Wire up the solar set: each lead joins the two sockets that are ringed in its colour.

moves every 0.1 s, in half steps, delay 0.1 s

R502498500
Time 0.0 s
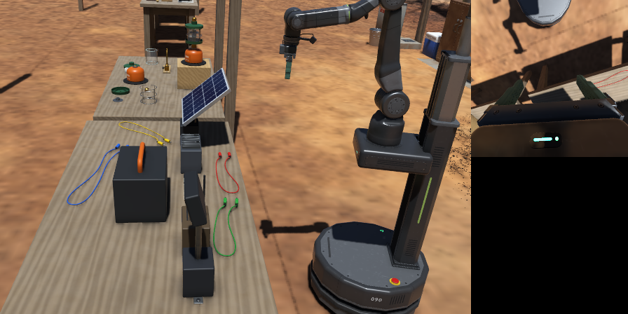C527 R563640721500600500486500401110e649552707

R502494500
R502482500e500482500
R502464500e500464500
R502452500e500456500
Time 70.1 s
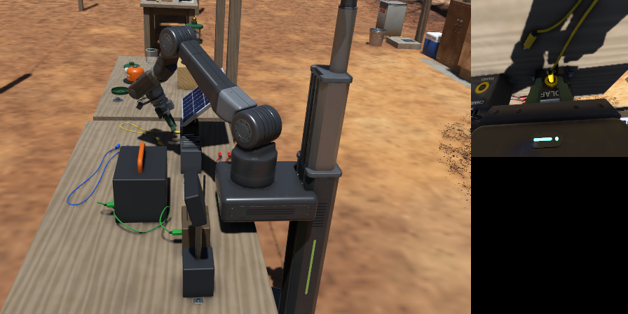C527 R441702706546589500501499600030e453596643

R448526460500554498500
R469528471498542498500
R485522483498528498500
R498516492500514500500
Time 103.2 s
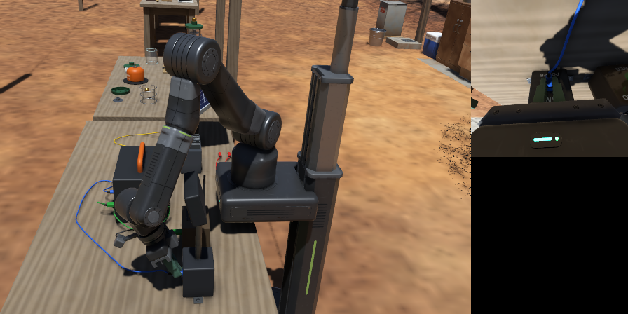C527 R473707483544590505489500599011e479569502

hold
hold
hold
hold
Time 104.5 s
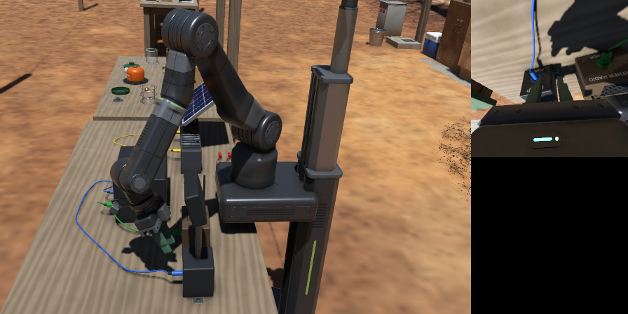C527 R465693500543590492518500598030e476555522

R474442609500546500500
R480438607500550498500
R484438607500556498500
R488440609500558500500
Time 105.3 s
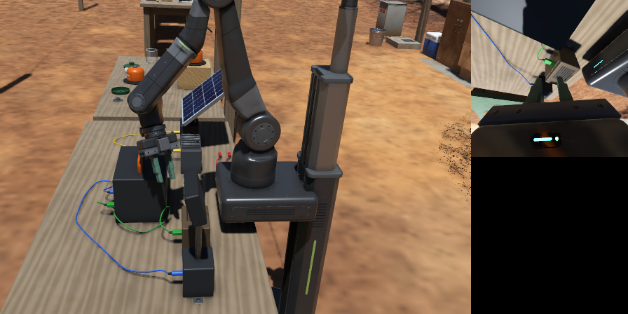C527 R458670548523590462585500553030e489536565

R491488626504554502500
R491494628504554502500
R491498630506554500500
R489502631506556500500
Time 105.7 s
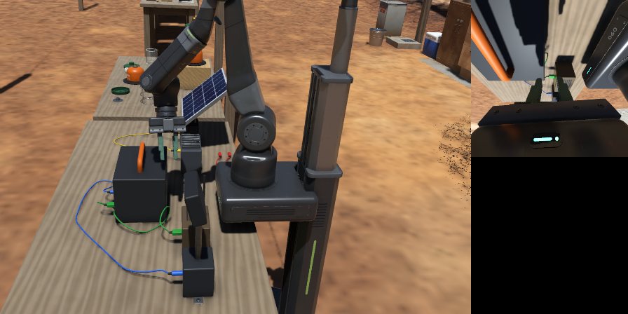C527 R456668575506590458599500514030e494534578

R487504631506556500500
R487504631508560500500
R487506629508562498500
R490506614506558498500
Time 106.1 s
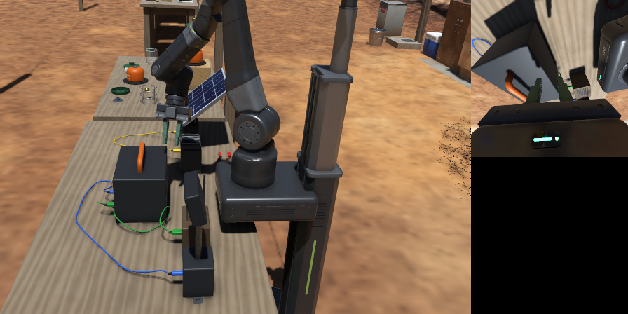C527 R453669603488592463595500469030e494536589

R492506596504554498500
R492504564502544500500
R493504536502532500500
R497502516502518500500
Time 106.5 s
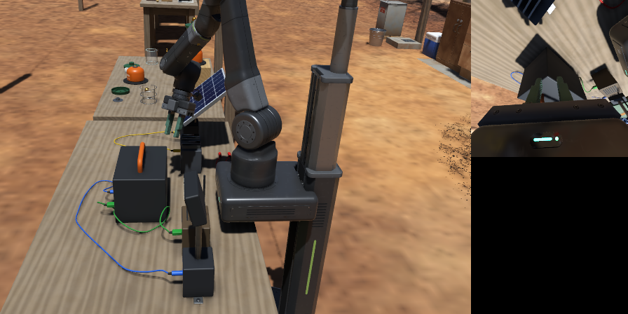C527 R452670618478593469580499440030e494537595

hold
hold
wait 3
R500500494
hold
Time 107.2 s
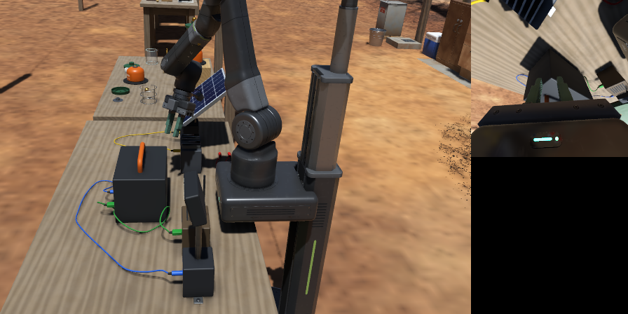C527 R452671619477593471578500438030e494537595

hold
hold
B499500500
B495505500
B487512500
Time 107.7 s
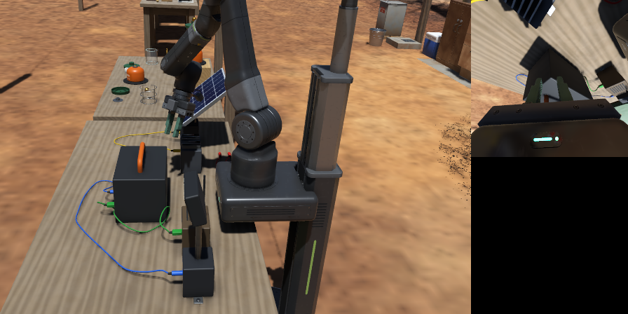C527 R452671619477593470578500438030e495537595

B478521500
R506496496 B469529500
B462536500
B457540500
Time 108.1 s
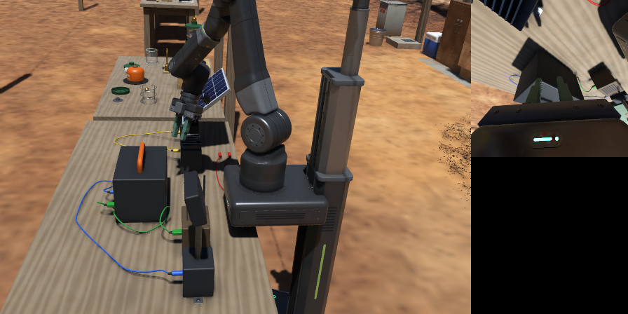C527 R463671610477593470578500438030e509537584

B455543500
B454544500
B455543501
B457540501
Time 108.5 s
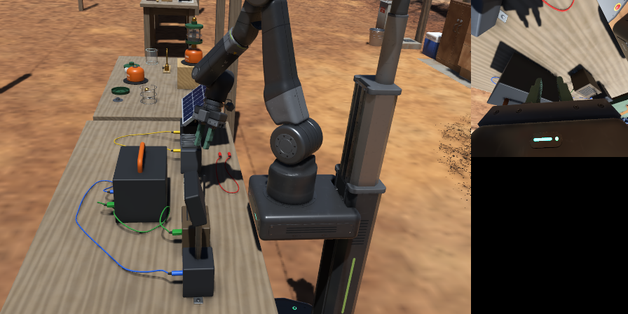C527 R485671593477593470578500438030e530537568

B462535500
B469529500
B477522500
B486514500
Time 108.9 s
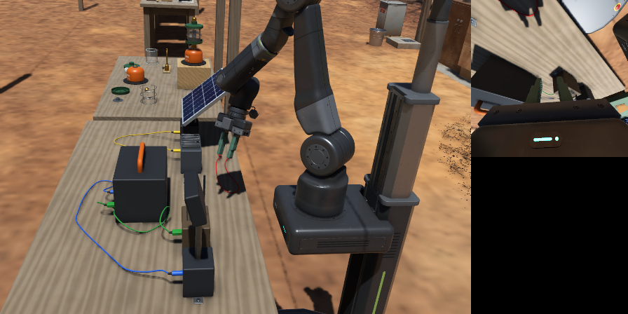C527 R503670581477593471579500438030e546537557

hold
hold
R496500502500502500500 B500500500
R498498508500512500500
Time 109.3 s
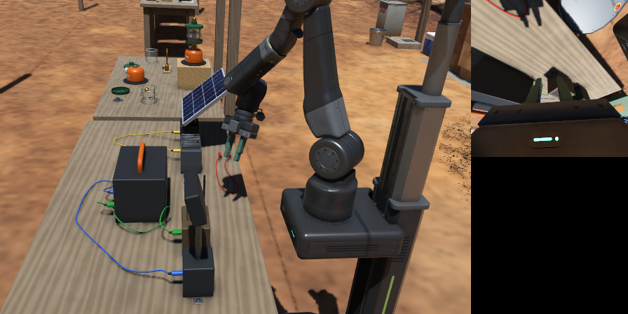C527 R505671579477593471578500438030e547537555

R499498518500524500500
R490508544502540500500
R481522573502554498500
R478532599502564498500
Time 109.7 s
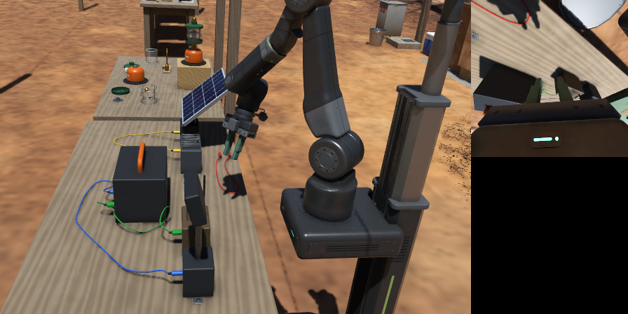C527 R503672586471593477562500422030e546538559

R476538615502570498500
R479538621500572498500
R481536621500574498500
R485534623502576498500
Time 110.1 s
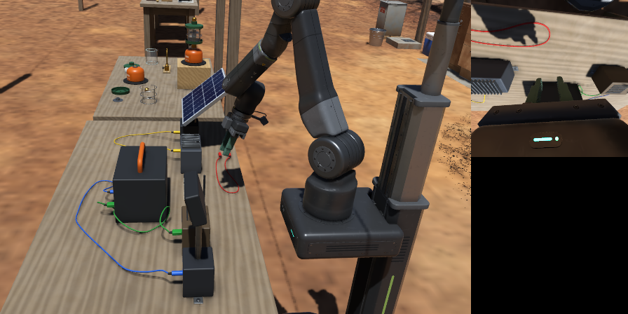C527 R498680611465594494515499401030e539545573

R487534625502578498500
R491534624502580498500
R495536622502582496500
R497542618500580498500
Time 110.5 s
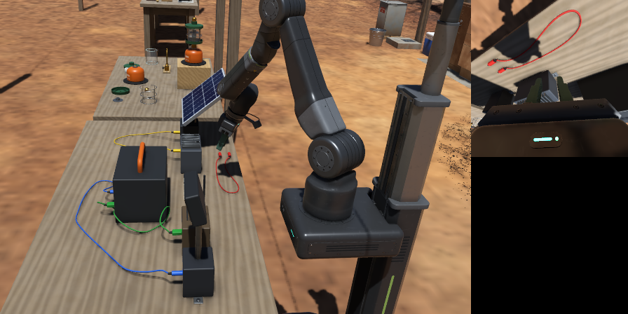C527 R495688638470594514457499410030e532555585

R496548616500578498500
R498554614500578498500
R498556608500576498500
R500552592502568500500
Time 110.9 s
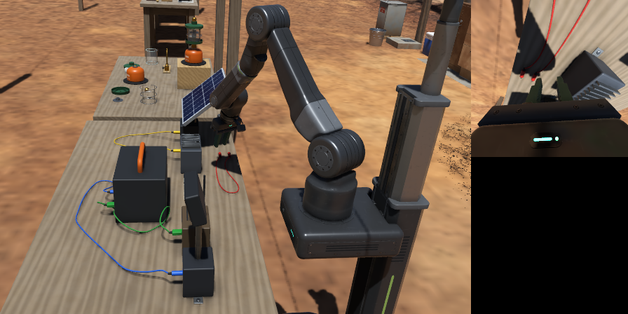C527 R495699663483595526414499448030e524571598

R501544570502558500500
R500530540500544500500
R501520518500530500500
R502514506502514500500
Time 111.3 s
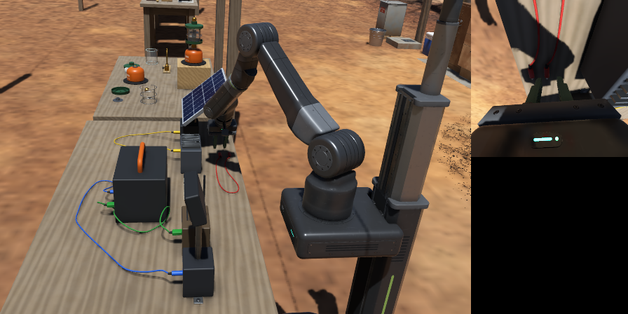C527 R494708676495595530401499485030e520581604

R502512500
hold
hold
hold
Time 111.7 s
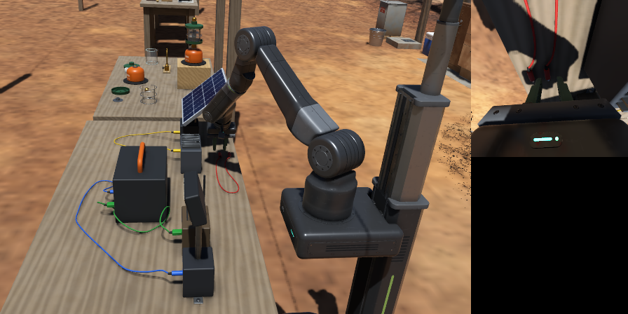C527 R494710677496595531401500489030e519583605

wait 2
R504506504500500500488
R506514508
R506522506500498498500
R506524504
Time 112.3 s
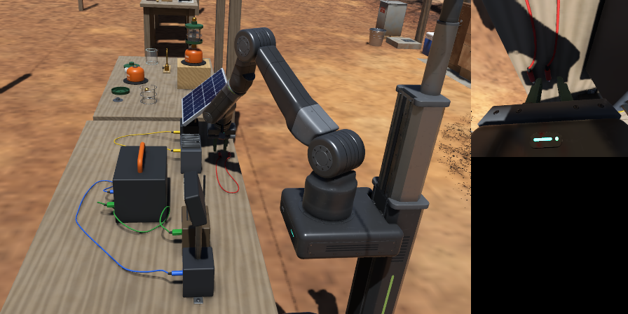C527 R495712678496595531401500488030e519585607

R504522502500500500500
R502518500
R502510498
R502504498
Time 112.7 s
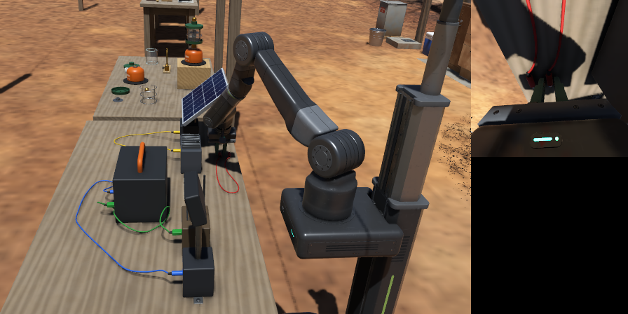C527 R495717679497595530401500488018e518588608

R502502498
hold
hold
hold
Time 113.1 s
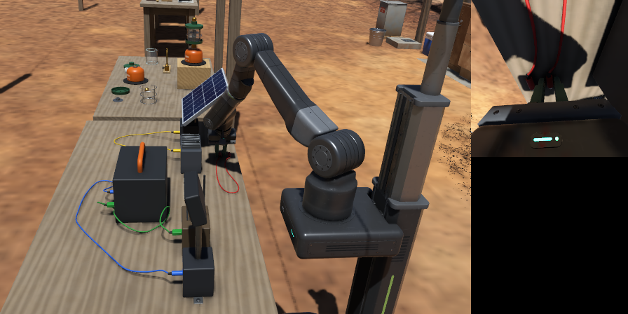C527 R495718678497595530401500488018e518589608

R502498498500500500482
hold
hold
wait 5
R502476498500504500500
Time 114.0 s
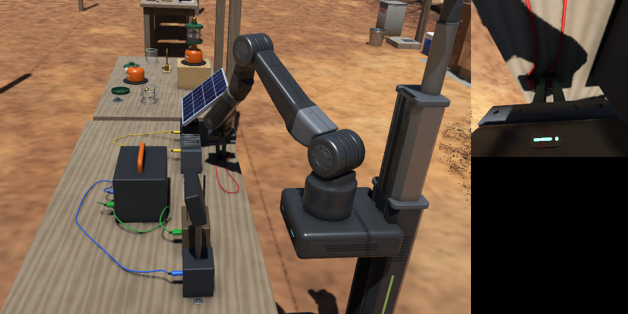C527 R496718678497595530401500488011e518589608

R506452494500512500500
R519434473500526500500
R532430451500540500500
R539432420500550500500
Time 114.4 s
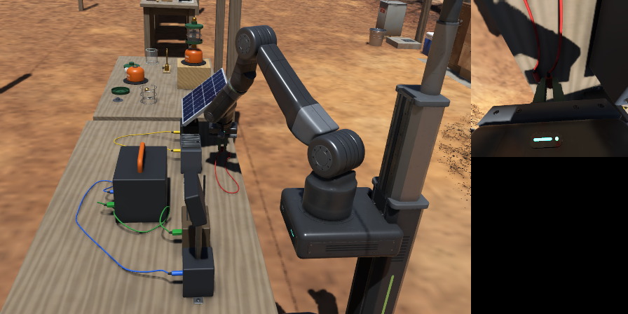C527 R499705673502595531400500506011e521578602

R538440394500554500500
R513444381500554500500
R481446383500554500500
R450446394498552500500
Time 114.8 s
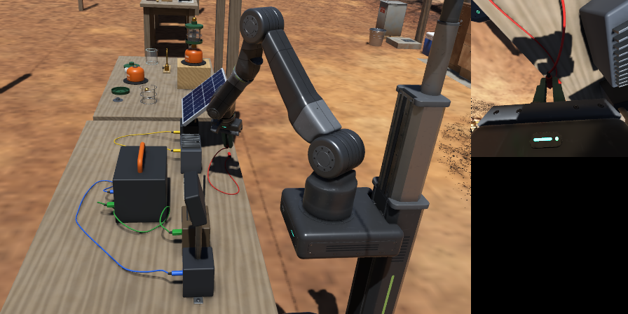C527 R502693650514595528411500545011e521563587

R424448409498548500500
R403452428498546500500
R388456442498544500500
R378466461498544500500
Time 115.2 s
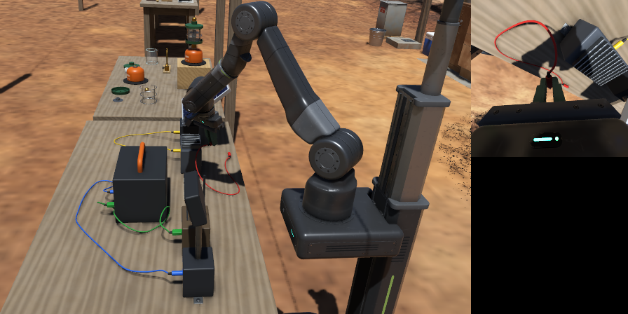C527 R482682634522595521432500573011e513561574

R375480479500542502500
R378506503500540502500
R387534520500540502500
R411568537500540502500
